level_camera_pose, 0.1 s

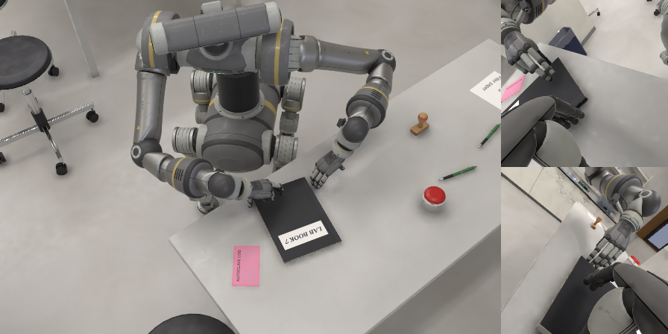R -8 1382 957, 19 98 8, 91 -21 37, 81, tips 13 -11 103, 20 89 104, 5 90 105, -9 33 56, -18 33 50. L 189 1384 1042, 16 99 6, 91 -17 37, 81, tips 13 10 103, 18 -89 104, 3 -90 105, -11 -90 102, -24 -88 86. Camera 1405, -3 79 61, 100 4 0
R498845489519598508591479537081t500500500i500500500m500500500r500500500l500500500 L547846510516599506591483537081t500500500i500500500m500500500r500500500l500500500

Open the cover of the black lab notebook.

R499846490519598507591480536081 L546846510516598506591483537081
